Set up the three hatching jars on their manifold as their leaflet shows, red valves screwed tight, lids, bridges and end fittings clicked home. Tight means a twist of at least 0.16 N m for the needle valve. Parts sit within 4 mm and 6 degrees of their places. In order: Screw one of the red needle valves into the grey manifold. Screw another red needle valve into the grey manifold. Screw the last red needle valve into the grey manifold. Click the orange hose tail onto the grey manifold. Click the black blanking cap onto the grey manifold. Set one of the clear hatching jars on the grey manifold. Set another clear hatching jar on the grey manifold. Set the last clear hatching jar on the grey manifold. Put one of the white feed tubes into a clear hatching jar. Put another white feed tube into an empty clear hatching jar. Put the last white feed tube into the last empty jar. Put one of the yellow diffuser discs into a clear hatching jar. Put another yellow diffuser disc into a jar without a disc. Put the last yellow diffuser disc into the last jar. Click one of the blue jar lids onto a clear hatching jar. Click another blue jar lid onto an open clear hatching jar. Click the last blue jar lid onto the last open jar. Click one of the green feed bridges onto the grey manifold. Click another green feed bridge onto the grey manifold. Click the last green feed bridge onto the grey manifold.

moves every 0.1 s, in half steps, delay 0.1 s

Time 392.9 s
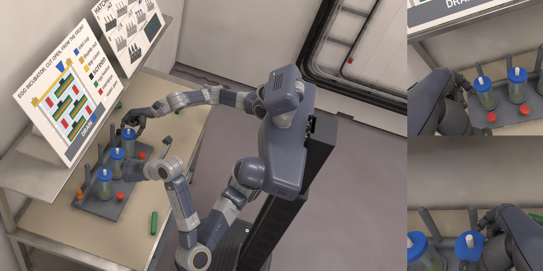C548 R480830531465577446415499553032t516513624i515577625m506543572r490540564l479539558e567826598 L492807466500593536599505488041t516492625i515415626m507457574r490460566l478461560e547815396

R502512501i504458484m500500497
R502518501501498503500t503544485m500500497r500500497l500500498
R501524503t503543486m500500497l500500498
R501528503503498499500i506458484m500500497r500500497l500500498e507508505
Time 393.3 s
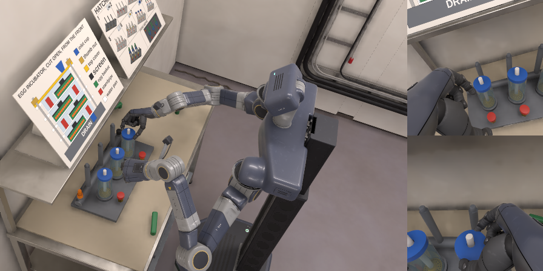C548 R480830530465576445414497551030t518515624i515577625m506543568r490541560l479540555e568827598 L492807466500593536599505488041t516492625i515415626m507457574r490460566l478461560e547815396

R499532502e505506504
R500532500t500544485m500500497r499501498l500501498
R500530500501500496500
R498526499
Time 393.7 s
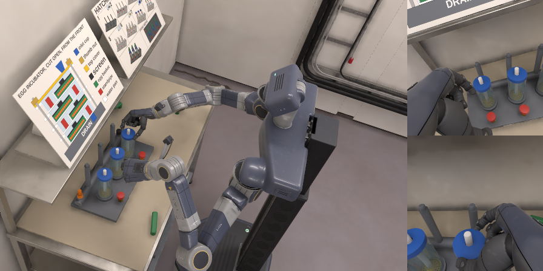C548 R480831531464576445414495550030t522515624i517576625m506544565r490541557l479540552e569827599 L492807466500593536599505488041t516492625i515415626m507457574r490460566l478461560e547815396

R499516497502502494500m500501499r500501499l500501499
R499508497501504492500
R499506497
hold
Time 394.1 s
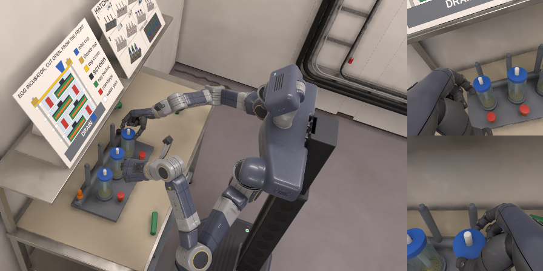C548 R480831531465576446414497551030t522515624i517576625m506544563r490542556l478542551e569827599 L492807466500593536599505488041t516492625i515415626m507457574r490460566l478461560e547815396

hold
hold
R502502501t499541487i504462486m500501500r500501500
R502494501499502497500t499534491i503468491
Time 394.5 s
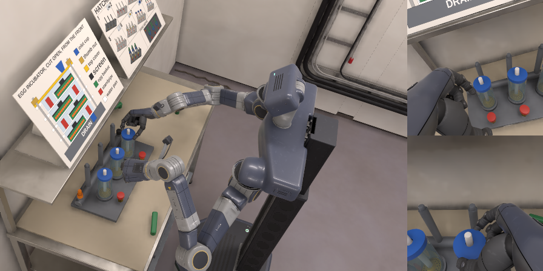C548 R480831531465576446414497551030t521515624i517576625m506544563r490542556l478542551e568827598 L492807466500593536599505488041t516492625i515415626m507457574r490460566l478461560e547815396

R500490500t499529493i503473493
R503486499t500526495i504476495
Rt500523495i502478495
Rt501521496i503480496
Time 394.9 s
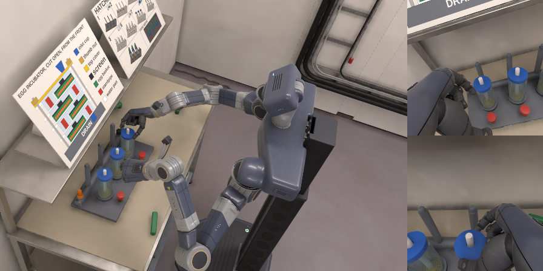C548 R480829531466577446415499552031t518514625i515577625m506545563r490543556l478542551e567826598 L491807466500593536599504488041t516492625i515415626m507457574r490460566l478461560e547815396

Rt501520497i502481497
Rt502519497i502482497
Rt502518497
R501504503i502483497
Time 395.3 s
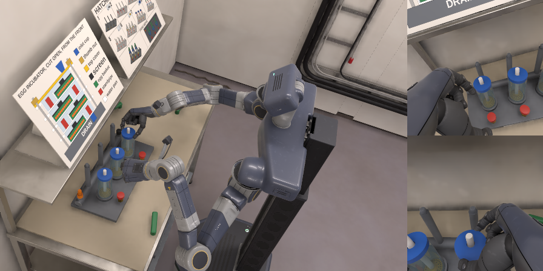C548 R480829530466577446415499552032t518514624i515578625m506545563r490543556l478542551e567825598 L492807466500593536599505488041t516492625i515415626m507457574r490460566l478461560e547815396

R504510501
R504508501
Rt502517498
hold
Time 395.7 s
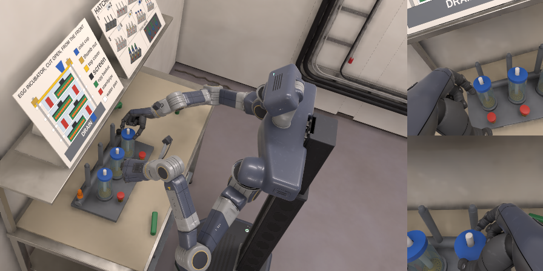C548 R480830531465576446415498552032t519514624i515578625m506545563r490543556l478542551e568826598 L492807466500593536599505488041t516492625i515415626m507457574r490460566l478461560e547815396

hold
Rt501509499i501492499
Rt500501500i500501500
Rt500499500i500502500
Rt500497500i500503500
Rt500496500i500503500
Rt499495500i500505500m500499503r500499502l500499501
Rt498497500m500499506r500498504l501497503
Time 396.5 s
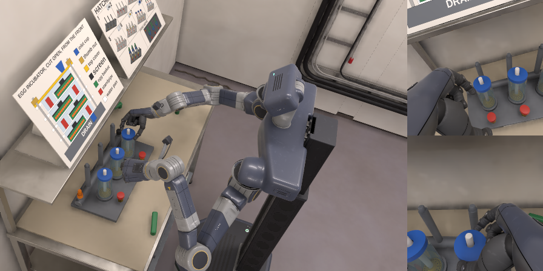C548 R480830531466577446415499552037t519511625i515581625m506545563r490543556l478542551e568826598 L492807466500593536599505488041t516492625i515415626m507457574r490460566l478461560e547815396

Rt497499500r500499503l501498505
Rm500500506r500499506
Rt498501500m500500505l500500502
R506490502m500499505r500499505l500500503
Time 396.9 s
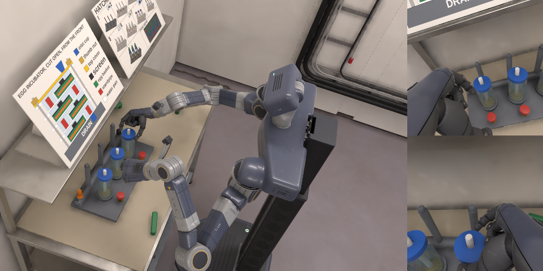C548 R480830531466577446415499552041t516508625i515585625m506544569r490541560l479539555e568826598 L492807466500593536599505488041t516492625i515415626m507457574r490460566l478461560e547815396

R510474501r500500502
R520460499500502500500r500500502l500500503e490474505
R529448496
R543442494
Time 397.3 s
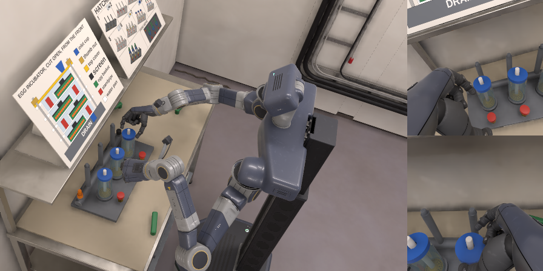C548 R482825530465576446415499553040t515509625i515585625m506543574r490540565l478539558e566824599 L492807466500593536599504488041t516492625i515415626m507457574r490460566l478461560e547815396

R554438485
R557444482e485470501
R554454481e486468504
R544464484e487474500
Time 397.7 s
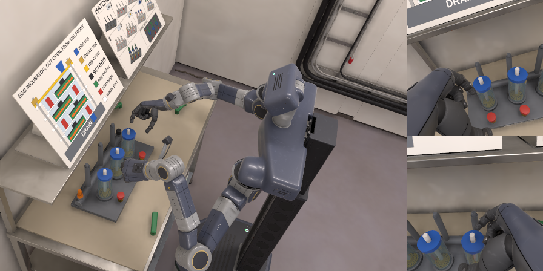C548 R492813528465576446415498553040t515509625i515585625m506543574r490540566l478539559e564818599 L492807466500593536599505488041t516492625i515415626m507457574r490460566l478461560e547815396

R534474489e489486494
R522484493
hold
hold
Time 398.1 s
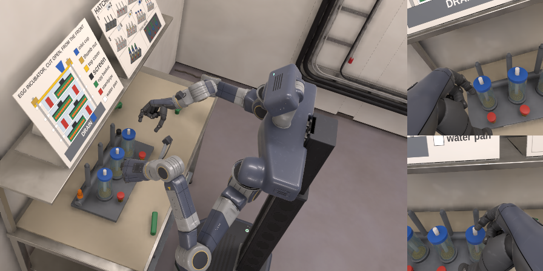C548 R499807525465577446415499553040t515509625i515585625m506543574r490540566l478539559e562814599 L492807466500593536599505488041t516492625i515415626m507457574r490460566l478461560e547815396

hold
B500497500
R504498501 B500489500
B500478500
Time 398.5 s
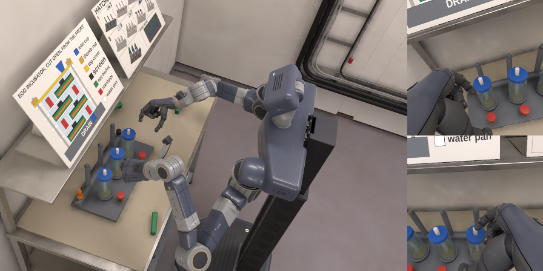C548 R499807525465577446415499553040t515509625i515585625m506543574r490540566l478539559e562814599 L492807466500593536599505488041t516492625i515415626m507457574r490460566l478461560e547815396

B500466500
B500455500
B500446500
B500441500
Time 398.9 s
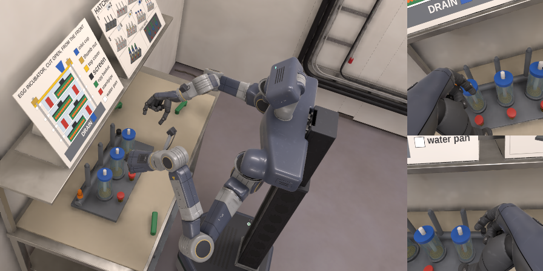C548 R503807538465577446415499553040t515509625i515585625m506543574r490540566l478539559e566814613 L496807479500593536599504488041t516492625i515415626m507457574r490460566l478461560e550815409

B500437500
B500435500
B500436500
B500439499
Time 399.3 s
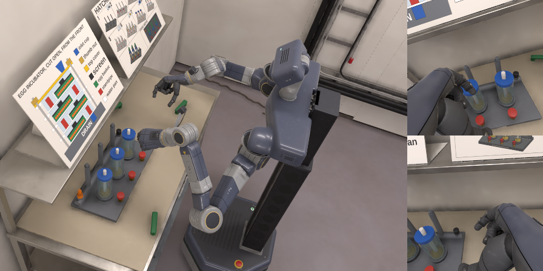C548 R511807564465577446415499553040t515509625i515585625m506543574r490540566l478539559e573814638 L503807505500593536599505488041t516492625i515415626m507457574r490460566l478461560e558815435

B500443499
B500450500
B500460500
B500470500
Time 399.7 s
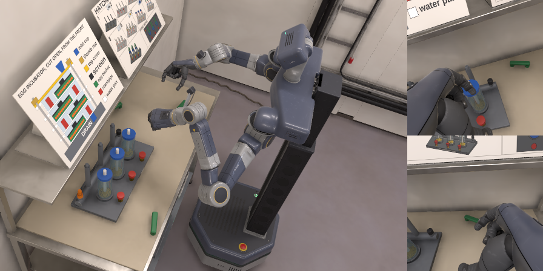C548 R518807589465576446415499553040t515509625i515585625m506543574r490540566l478539559e580814662 L511807530500593536599505488041t516492625i515415626m507457574r490460566l478461560e565815459

B500482500
B500493500
hold
hold
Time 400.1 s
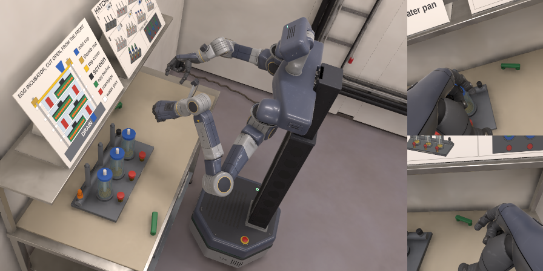C548 R521807598465576446415499553040t515509625i515585625m506543574r490540566l478539559e583814671 L513807539500593536599505488041t516492625i515415626m507457574r490460566l478461560e568815468

hold
hold
L504498501t500501500i500499500
L503508484502500501500t500492500i500508500
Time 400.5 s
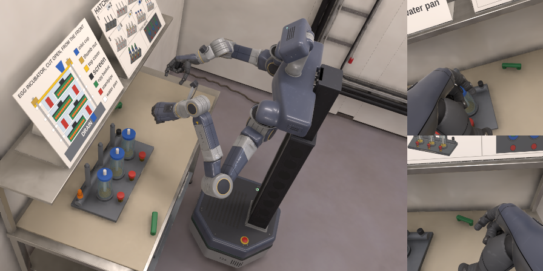C548 R520807596465577446415499553040t515509625i515585625m506543574r490540566l478539559e583814670 L513807537500593536599505488041t516492625i515415626m507457574r490460566l478461560e568815467

L503518463504498499500t500490500i500511500
L503528444506498500500t500490500i500511500
L504534429506498500500t499499499i500502499
L504540418507498498500t500494499i501507499m500500498r500500499l501500499
